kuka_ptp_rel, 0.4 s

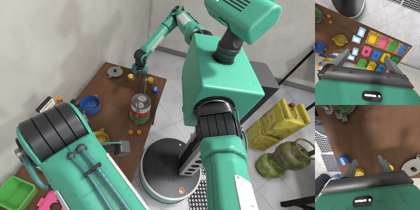R joints 74 78 -112 121 -116 60 -33, 385 -401 898, 0 0 -100, 100 -9 0, 64. L joints 152 73 -129 119 113 -101 42, 427 402 1314, 1 1 -100, 0 100 1, 110. Torso joints 775. Base. Camera 303 505 1747, -7 -62 -78, -99 -6 13

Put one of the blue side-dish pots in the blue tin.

R: PTP_REL {A1 -8.33, A2 9.48, A3 -3.76, A4 6.87, A5 -12.38, A6 -6.60, A7 1.41}
L: PTP_REL {A1 -0.19, A2 -0.25, A3 -0.04, A4 -0.21, A5 0.02, A6 0.18, A7 -0.07}
